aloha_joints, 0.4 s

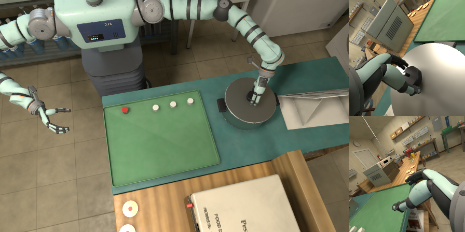R joints 24 86 -31 125 79 -3 81, 460 -195 186, 12 96 -27, 99 -12 -1, 66, tips 13 0 104, 18 78 106, 3 79 105. L joints 53 95 -56 57 154 -71 -38, 484 617 149, 0 0 -100, -91 40 0, 63, tips 13 -2 104, 18 -77 105, 4 -77 105. Torso joints 252. Base. Camera 896 135 1085, -38 11 -92, 20 98 3
[0.923, 1.650, -0.984, 0.989, 2.689, -1.245, -0.656, 0.78, 0.013, -0.002, 0.104, 0.018, -0.077, 0.105, 0.004, -0.077, 0.105, 0.412, 1.499, -0.546, 2.188, 1.379, -0.046, 1.416, 0.82, 0.013, 0.000, 0.104, 0.018, 0.078, 0.106, 0.003, 0.079, 0.105, 0.252, 0.000, 0.000, 0.000]

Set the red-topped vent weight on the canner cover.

[0.913, 1.781, -0.962, 1.314, 2.663, -1.170, -0.495, 0.78, 0.013, -0.001, 0.104, 0.018, -0.077, 0.105, 0.004, -0.077, 0.105, 0.413, 1.499, -0.547, 2.187, 1.380, -0.046, 1.416, 0.82, 0.013, -0.001, 0.104, 0.017, 0.079, 0.105, 0.003, 0.079, 0.105, 0.252, 0.000, 0.000, 0.000]
